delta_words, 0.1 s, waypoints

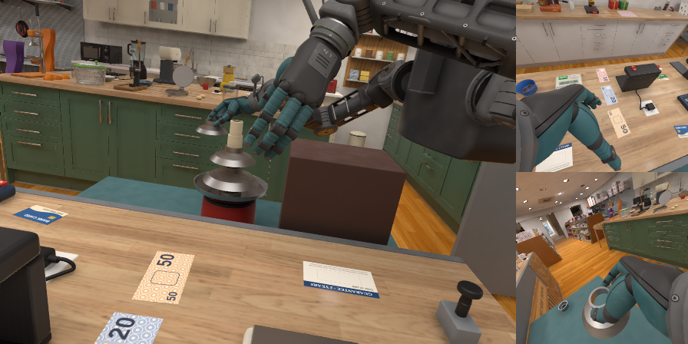R -122 210 1088, -66 63 -41, -53 0 85, 26, tips 15 17 124, 15 71 125, 6 44 63, -10 42 56. L 13 87 498, -50 80 34, 9 -34 93, 96, tips 15 12 123, 21 -106 124, 4 -106 125, -13 -107 122. Base. Camera 523, 4 32 95, 99 -12 0

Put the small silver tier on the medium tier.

R right 13 up 46 near 24 cw 1 close 15t501518496i502481495m500500500r500500501 L right 0 B501500500
